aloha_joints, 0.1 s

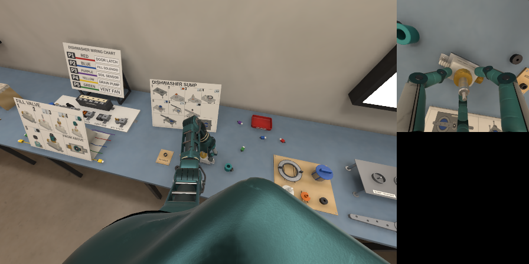R joints 50 32 59 -36 -101 -78, 330 -385 892, 4 3 -100, 91 41 5, 52, tips 0 -33 152, 30 18 152, -29 17 152. Torso joints 793. Base. Head -49 54. Camera 78 -54 1678, 38 -44 -81, -75 -66 0
[0.870, 0.559, 1.028, -0.633, -1.755, -1.363, 0.35, 0.000, -0.033, 0.152, 0.030, 0.018, 0.152, -0.029, 0.017, 0.152, 0.793, 0.000, 0.000, 0.000, -0.849, 0.951]

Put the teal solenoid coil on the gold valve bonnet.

[0.869, 0.540, 1.139, -0.646, -1.806, -1.436, 0.35, 0.000, -0.033, 0.152, 0.030, 0.017, 0.152, -0.030, 0.017, 0.152, 0.793, 0.000, 0.000, 0.001, -0.848, 0.951]
